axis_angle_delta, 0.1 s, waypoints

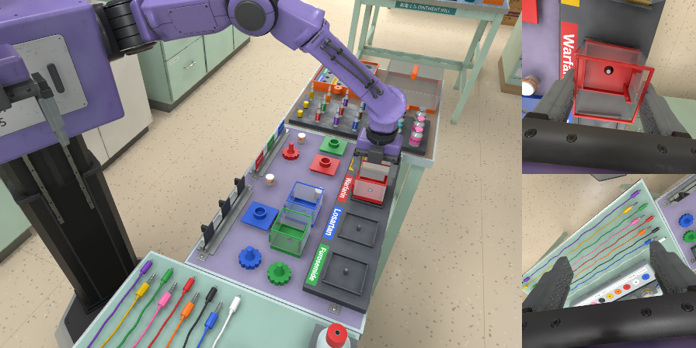R 356 -47 410, 0 0 -100, 0 100 0, 94. L 514 602 90, 3 9 -100, 90 43 6, 73. Base. Camera 840 -46 704, -56 48 -68, 65 76 0

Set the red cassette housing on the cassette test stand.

right position: 0.0 0.1 0.0
left position: 0.0 0.0 -0.6; gripper: 6.3
